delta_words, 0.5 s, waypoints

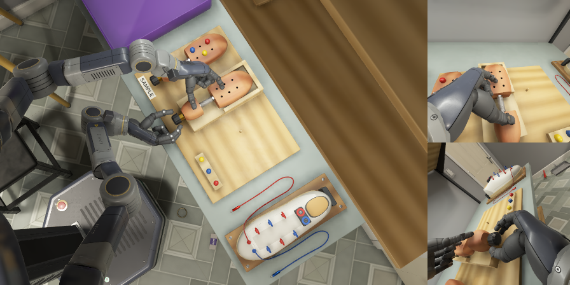R -106 1267 278, 84 16 51, 50 11 -86, 38, tips 15 20 125, 24 73 125, 6 73 125, -10 40 66, -22 39 59. L -4 1228 347, 34 75 -57, -81 -8 -59, 61, tips 19 5 124, 15 -98 125, 6 -44 74, -10 -40 66, -21 -39 60. Base. Camera 1329, 1 99 16, 100 -1 0

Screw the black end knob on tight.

R right 1 away 1 tipnear 4 ccw 1 tipright 2 open 1t500500499i500500500m500500500r500500500l500500500 L left 1 down 18 away 1 tipaway 2 close 15t474479498i499503501m500500500r500500500l500500500 B500500500
